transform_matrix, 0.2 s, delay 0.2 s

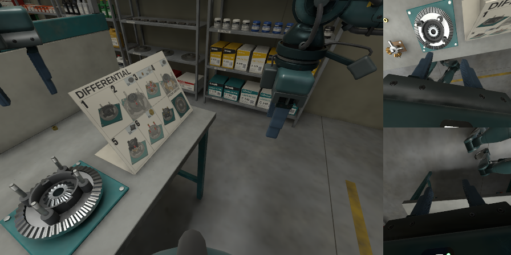R 398 -171 256, 0 -1 -100, -94 34 0, 62. L 384 291 332, 0 0 -100, 61 -79 0, 58. Base. Camera 115 1 475, 77 0 -64, 0 -100 0
right matrix: -0.344 -0.939 0.001 0.398 -0.939 0.344 -0.006 -0.171 0.005 -0.003 -1.000 0.256; gripper: 0.062
left matrix: 0.789 0.614 -0.001 0.384 0.614 -0.789 0.002 0.291 0.001 -0.002 -1.000 0.332; gripper: 0.058
base: 0.000 0.000 0.000

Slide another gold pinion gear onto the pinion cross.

right matrix: -0.344 -0.939 0.000 0.398 -0.939 0.344 -0.006 -0.171 0.006 -0.003 -1.000 0.255
left matrix: 0.789 0.614 0.001 0.384 0.614 -0.789 0.002 0.290 0.002 -0.002 -1.000 0.332
base: 0.080 0.004 -0.223
